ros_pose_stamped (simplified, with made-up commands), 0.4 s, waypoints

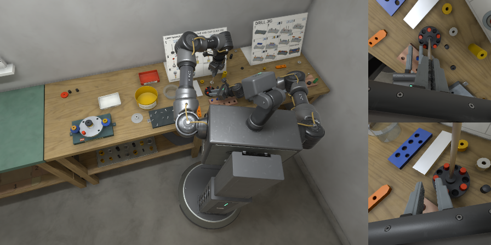R 530 99 63, 32 70 -64, 91 -42 0, 21. L 579 104 196, 0 0 -100, 80 -60 0, 7. Base. Camera -361 281 1244, 48 -1 -88, 7 -100 4
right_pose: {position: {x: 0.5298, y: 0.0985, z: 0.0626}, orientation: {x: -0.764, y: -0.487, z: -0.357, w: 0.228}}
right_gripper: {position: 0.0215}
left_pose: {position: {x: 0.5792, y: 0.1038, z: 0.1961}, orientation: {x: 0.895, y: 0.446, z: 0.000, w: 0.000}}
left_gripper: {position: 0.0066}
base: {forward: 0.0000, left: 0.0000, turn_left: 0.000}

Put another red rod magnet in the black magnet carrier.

right_pose: {position: {x: 0.4872, y: 0.0740, z: 0.0605}, orientation: {x: -0.763, y: -0.487, z: -0.357, w: 0.229}}
right_gripper: {position: 0.0237}
left_pose: {position: {x: 0.5781, y: 0.1038, z: 0.1971}, orientation: {x: 0.870, y: 0.494, z: 0.000, w: 0.000}}
left_gripper: {position: 0.0001}
